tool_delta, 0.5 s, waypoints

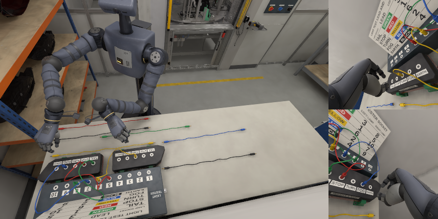R -498 720 286, -16 96 -21, -12 -23 -97, 7, tips 15 31 124, 15 62 125, 7 43 74, -10 41 66, -22 39 60. L -158 720 345, 50 86 -7, -38 30 88, 6, tips 15 -31 124, 15 -62 125, 7 -44 75, -10 -40 66, -21 -39 59. Base. Camera 908, 5 79 61, 100 -6 0

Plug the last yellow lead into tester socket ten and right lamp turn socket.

R453479553494448461501t500500500i500500500m500500500r500500500l500500500 L446521577506471536501t500500500i500500500m500500500r500500500l500501500 B500500500
